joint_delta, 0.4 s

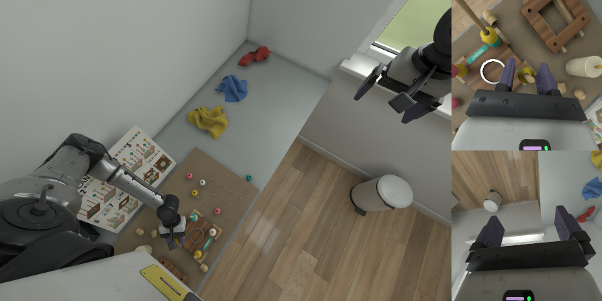R joints 97 23 -86 75 95 -98 53, 611 -110 1448, 0 0 -100, 0 100 0, 94. L joints 21 49 -100 106 70 -41 89, 59 173 934, -52 -43 -74, -64 77 0, 40. Torso joints 746. Base. Camera 207 32 1790, 31 21 -93, 56 -83 0

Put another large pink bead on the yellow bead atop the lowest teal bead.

R500500500500500500500500 L577538504555535396444503 B500500500
